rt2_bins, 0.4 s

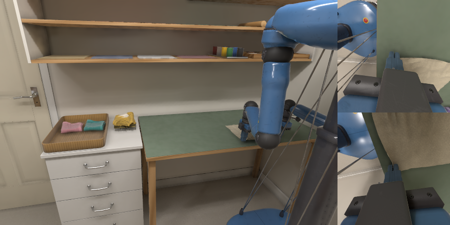R 296 -117 28, 8 0 -100, 100 -1 8, 2. L 307 137 29, 8 0 -100, 100 -2 8, 2. Base. Camera -646 844 620, 91 -20 -36, -21 -98 2

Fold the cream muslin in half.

0 148 126 145 128 113 126 242 148 127 145 127 114 128 241 128 128 128
